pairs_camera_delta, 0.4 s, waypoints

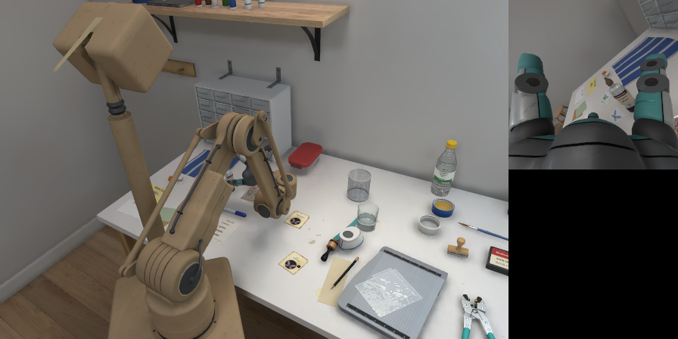R -61 -19 1389, -78 -36 51, 20 63 75, 133, tips 0 -80 120, 69 40 120, -69 40 120. Camera 917, -8 -82 -56

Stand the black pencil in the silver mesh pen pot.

position x=+28 y=+10 z=-29 rotation rx=-5.5 ry=+4.3 rz=-3.1 grip=-15 thumb thumb_x=+0 thumb_y=+12 thumb_z=-1 index index_x=-9 index_y=-5 index_z=-1 middle middle_x=+10 middle_y=-6 middle_z=+0
